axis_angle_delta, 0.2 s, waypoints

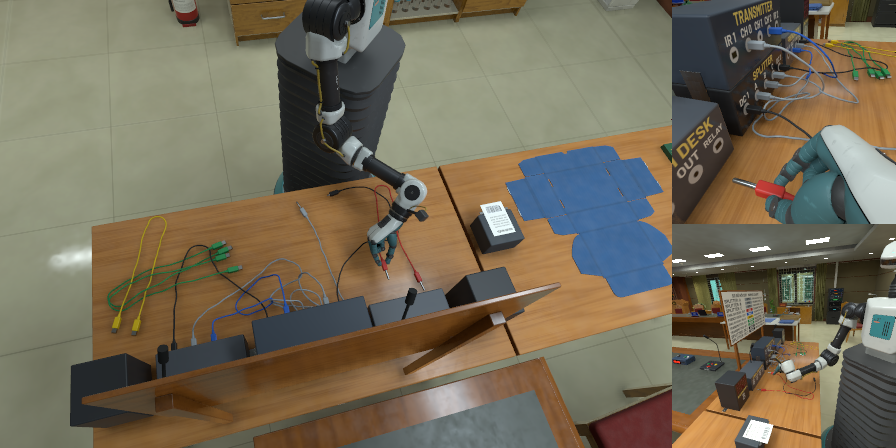R 417 -477 77, 44 -43 -79, -70 -71 0, 2, tips 17 35 125, 17 58 126, 7 45 63, -10 43 56, -22 42 51. Base. Camera 452 -997 1231, -17 42 -89, 86 51 8

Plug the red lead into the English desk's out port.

position: 1.6 -2.4 -1.4; rotation: -0.18 0.51 0.84 0.2; gripper: 0.0; thumb: 0.1 1.1 -0.3; index: 0.1 -1.2 -0.4; middle: 0.0 0.0 0.0; ring: 0.0 0.0 0.0; little: 0.1 -0.1 0.1
base: 0.0 0.0 0.0
